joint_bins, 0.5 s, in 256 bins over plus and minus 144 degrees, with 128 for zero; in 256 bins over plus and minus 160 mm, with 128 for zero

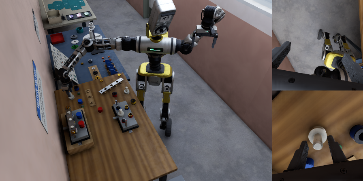R joints 93 85 -115 62 -79 71 -120, 331 -651 915, 0 0 -100, -100 -9 0, 42. L joints 9 144 26 92 -30 112 -156, 274 296 1380, 0 0 -100, 0 -100 0, 110. Torso joints 469. Base. Camera 1439 64 2097, -71 -12 -70, -14 99 -3

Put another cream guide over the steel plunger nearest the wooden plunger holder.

127 127 128 127 129 127 128 31 128 128 128 128 128 128 128 255 128 128 128 128
